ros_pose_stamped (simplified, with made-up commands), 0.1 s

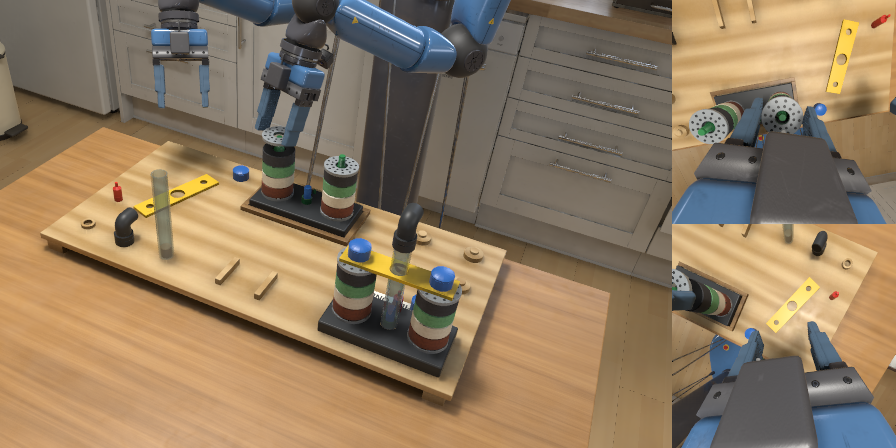R 428 -253 191, 41 29 -87, 57 -82 0, 65. L 426 -65 187, 32 -11 -94, -35 -94 0, 59. Base. Camera 1306 383 741, -75 -27 -60, -40 91 8
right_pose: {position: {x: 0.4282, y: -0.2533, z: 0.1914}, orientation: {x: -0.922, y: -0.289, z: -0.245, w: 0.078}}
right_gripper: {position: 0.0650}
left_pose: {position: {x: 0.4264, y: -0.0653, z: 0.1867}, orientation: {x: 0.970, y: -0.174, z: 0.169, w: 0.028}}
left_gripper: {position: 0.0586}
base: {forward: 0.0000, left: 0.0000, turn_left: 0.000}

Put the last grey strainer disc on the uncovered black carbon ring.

right_pose: {position: {x: 0.4281, y: -0.2531, z: 0.1916}, orientation: {x: -0.922, y: -0.289, z: -0.245, w: 0.078}}
right_gripper: {position: 0.0655}
left_pose: {position: {x: 0.4258, y: -0.0648, z: 0.1700}, orientation: {x: 0.970, y: -0.174, z: 0.170, w: 0.029}}
left_gripper: {position: 0.0507}
base: {forward: 0.0000, left: 0.0002, turn_left: 0.000}
